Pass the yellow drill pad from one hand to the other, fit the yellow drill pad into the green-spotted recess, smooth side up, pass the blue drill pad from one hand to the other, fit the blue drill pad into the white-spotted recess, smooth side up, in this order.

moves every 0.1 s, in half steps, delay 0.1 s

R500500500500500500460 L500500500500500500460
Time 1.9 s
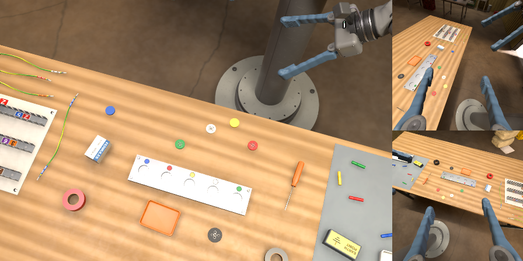C569 R504697407494576436402484490124e444678493 L549702377420559510512499599124e656725352

R508520488503494501460 L503510492499498498460
R521548470508482503460 L507524481499498494460
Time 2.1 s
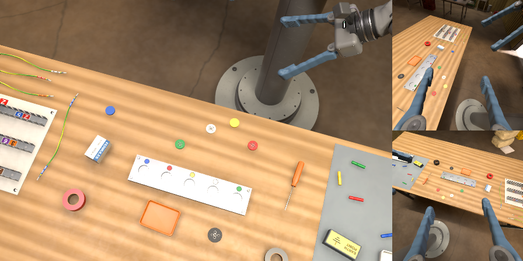C569 R504697407494577436402483489124e444678492 L549703377420559510512499599124e656725352

R535580451512472503500 L512542468497496488500
R543596440513464505460 L515554460497494484460
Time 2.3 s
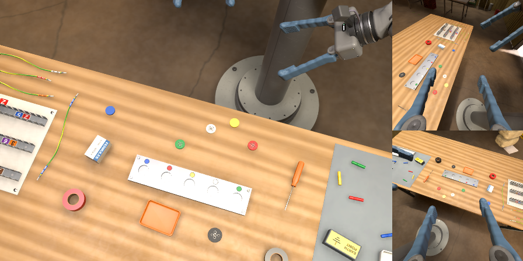C569 R507703403498579439403483481086e444681488 L550706374422561509511500599085e658725353

R545606440515462504462 L518562454494492483465
R545610440515460504500 L520566453493490481500
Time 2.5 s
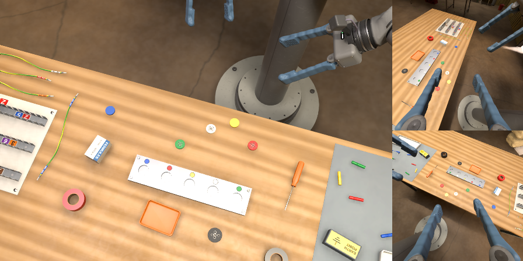C569 R511712398504582443406483469084e445686483 L551711371425565506509500600071e661724353

R543614440515458504500 L521566450493490481500
R542616443515456504500 L522564452495490480500
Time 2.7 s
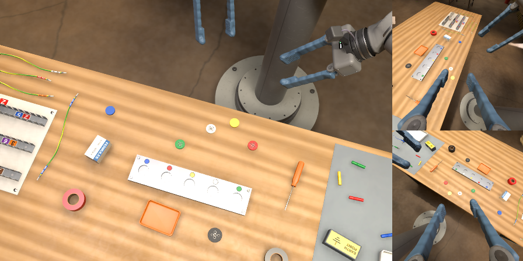C569 R514722392510585448411484457048e446691477 L553717366428570503506502600050e664723354

R540616444516456506500 L524564451495492480500
R538616445516456506500 L526562451495492480500e523494507
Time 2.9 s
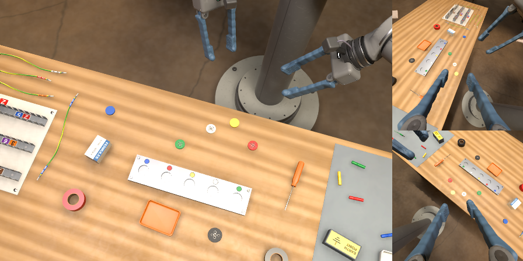C569 R518732387515587454418485445048e448695472 L555722362433574500504503600050e667722355

R535616446518456505500 L527562450495492480500
R531616448518456505500 L527562450495490480500
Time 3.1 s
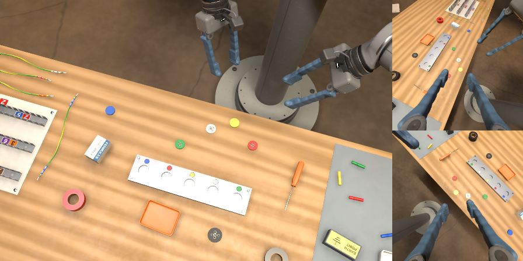C569 R521743383519590461426487434048e451699466 L557728358437578498502504600050e669722355

R528614452518456505500 L527560450493490481500
R525612453516456506500 L528560452493490481500
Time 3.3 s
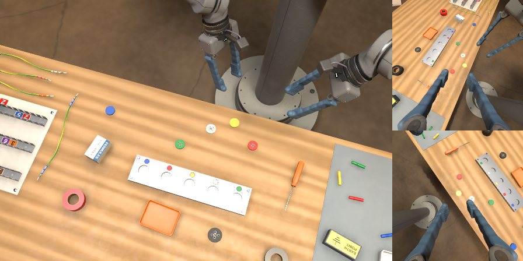C569 R524753378523592469436490424048e454702460 L559733353442581495499506600050e670721356

R518610454515456504500 L529556453493492481500
R516608455515458504500 L527548459494492483500
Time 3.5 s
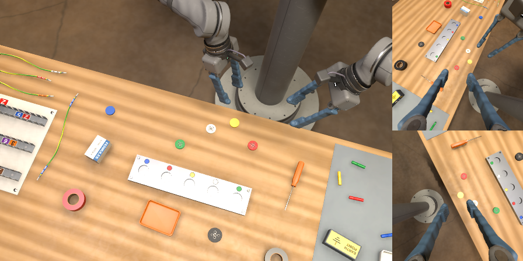C569 R525762374525594477447494415048e458705455 L562739349447584492497508600050e672720356

R511596462513462505500 L522538466496494486500
R508578470511468504500 L517530475497496488500
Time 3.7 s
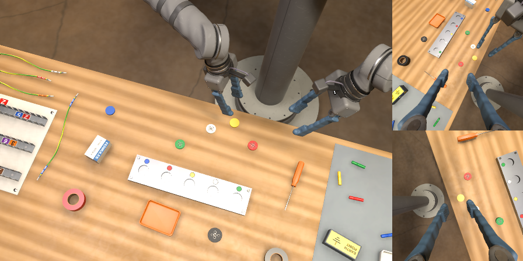C569 R527771370526595485458498409048e462707449 L564742346451586490495509599050e673719356

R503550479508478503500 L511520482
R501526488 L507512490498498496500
